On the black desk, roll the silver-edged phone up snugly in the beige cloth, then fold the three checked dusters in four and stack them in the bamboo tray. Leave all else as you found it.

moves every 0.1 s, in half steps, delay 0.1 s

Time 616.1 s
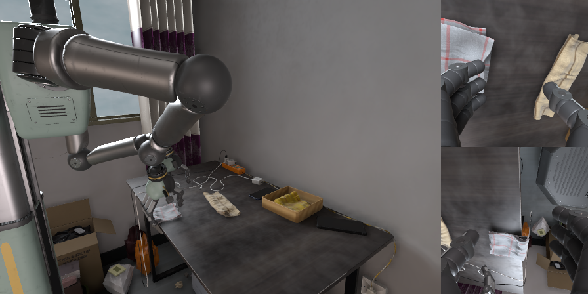C513 R450597437501595532418520446087t500447645i523552646m500552647r477552647e492497359 L449602502524596512579473555069t500544645i523457646m500457647r477457646e347566495

Le509504471
Le511502471
R491500507500502496500 L488492513501498494500t500504500i500496500m500496500r500496500
R482502518501502494500 L478482532504496484500t500507500i500493500m500493500r500493500
R469504525501502492500 L467478547506496481500t500510500i500490500m500490500r500490500
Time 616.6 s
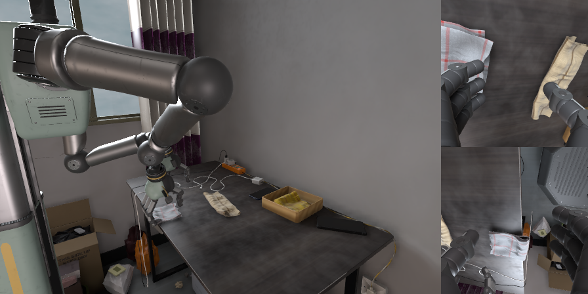C513 R449598438504595533419522446087t500447645i523552646m500552647r477552647e493499363 L447600505529595514577468556074t500547645i523454647m500454647r477454647e344566491

R464506530499504492500 L460482552504496482500i500493500
R462508532497504490500 L458486552504496484500
R460510532499504490500 L458488548504496484500
R462510534499504492500 L458490548506496485500
R464512536499504492500e483528619 L456492547506496485500
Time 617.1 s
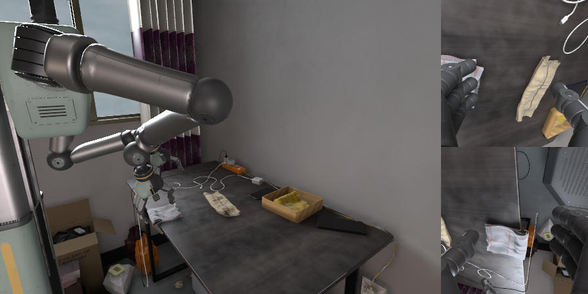C513 R439600447512594531419528449087t500447645i523552646m500552647r477552647e493507388 L437596518542589519569455557089t500554645i523448647m500447647r477447647e327562490

R465514542499504490500 L456492549506496485500e446478496
R469516545497504490500 L456492547504496486500e455480489
R471518547497506490500e452520619 L458492548503498488500
R473520547497506490500e448498625 L458492548503498490500
R473524547497506490500e439484626 L460492548503498490500
